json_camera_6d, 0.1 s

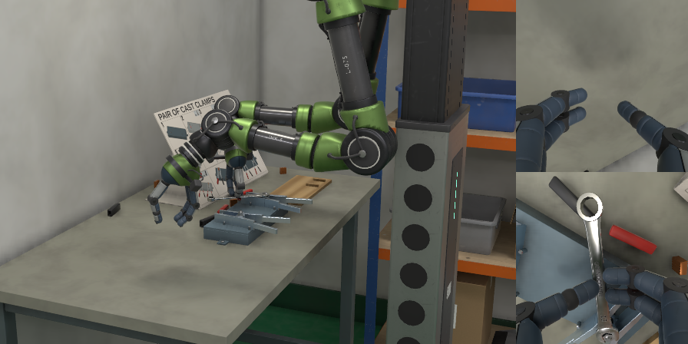R -57 68 2228, 3 98 22, -22 -20 95, 4, tips 0 -11 129, 12 10 131, -12 10 131. L -202 104 1869, -26 91 32, -86 -6 -51, 34, tips 0 26 146, 12 -25 147, -12 -25 147. Base. Camera 1549, 0 -96 -28
{"right": {"position": [-0.057, 0.068, 2.228], "rotation": [-0.975, 0.075, -0.210, -0.221, -0.204, 0.954], "gripper": 0.004, "thumb": [0.000, -0.011, 0.129], "index": [0.012, 0.010, 0.131], "middle": [-0.012, 0.010, 0.131]}, "left": {"position": [-0.202, 0.104, 1.869], "rotation": [0.442, 0.401, -0.802, -0.860, -0.065, -0.506], "gripper": 0.034, "thumb": [0.000, 0.026, 0.146], "index": [0.012, -0.025, 0.147], "middle": [-0.012, -0.025, 0.147]}, "base": [0.000, 0.000, 0.000]}

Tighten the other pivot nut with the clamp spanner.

{"right": {"position": [-0.058, 0.067, 2.230], "rotation": [-0.980, 0.069, -0.185, -0.195, -0.205, 0.959], "gripper": 0.000, "thumb": [0.000, 0.011, 0.111], "index": [0.012, -0.008, 0.118], "middle": [-0.012, -0.008, 0.118]}, "left": {"position": [-0.202, 0.104, 1.869], "rotation": [0.442, 0.402, -0.802, -0.860, -0.065, -0.507], "gripper": 0.034, "thumb": [0.000, 0.026, 0.146], "index": [0.012, -0.025, 0.147], "middle": [-0.012, -0.026, 0.147]}, "base": [0.000, 0.000, 0.000]}
